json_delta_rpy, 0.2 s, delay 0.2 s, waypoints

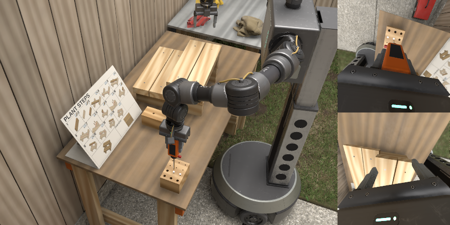R 428 -289 313, 0 0 -100, -97 -23 0, 95. L 459 538 242, 0 0 -100, 97 -23 0, 42. Base. Camera 321 1453 1338, 12 -70 -70, -98 -17 0

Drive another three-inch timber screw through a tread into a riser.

{"right": {"position": {"x": -0.2, "y": 0.0, "z": 0.1}, "rotation": {"roll": -0.1, "pitch": 0.2, "yaw": 0.2}}, "left": {"position": {"x": 0.3, "y": 0.7, "z": -3.7}, "rotation": {"roll": -0.1, "pitch": -0.4, "yaw": -0.2}, "grip": 0.23}}
